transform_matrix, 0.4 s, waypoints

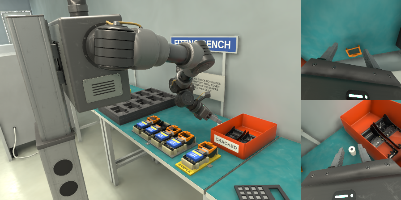R 616 -90 71, 73 -32 -61, -40 -92 0, 43. L 645 168 77, 12 -6 -99, 40 92 -1, 78. Base. Camera -121 -793 553, 44 83 -34, 87 -49 -8
right matrix: 0.555 -0.400 0.730 0.616 -0.243 -0.916 -0.318 -0.090 0.796 -0.001 -0.606 0.071; gripper: 0.043
left matrix: -0.910 0.395 0.123 0.645 0.391 0.919 -0.059 0.168 -0.137 -0.006 -0.991 0.077; gripper: 0.078
base: 0.000 0.000 0.000

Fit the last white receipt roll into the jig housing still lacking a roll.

right matrix: 0.556 -0.398 0.730 0.617 -0.243 -0.917 -0.315 -0.090 0.795 -0.002 -0.607 0.071
left matrix: -0.984 -0.084 0.159 0.694 -0.084 0.996 0.010 0.170 -0.159 -0.003 -0.987 0.059
